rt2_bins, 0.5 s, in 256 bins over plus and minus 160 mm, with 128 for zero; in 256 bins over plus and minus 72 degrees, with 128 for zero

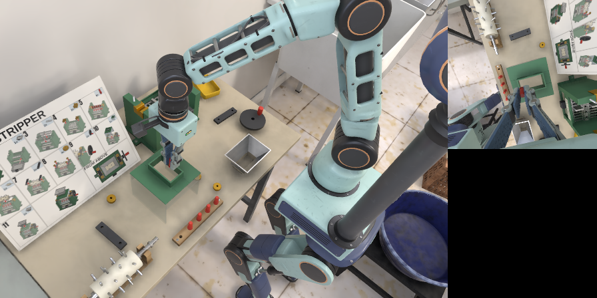R 357 308 987, 0 1 -100, 100 0 0, 11. Base. Camera -7 683 1749, 31 -52 -80, -75 -64 13

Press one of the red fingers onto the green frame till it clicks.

0 206 81 137 128 128 128 255 128 128 128
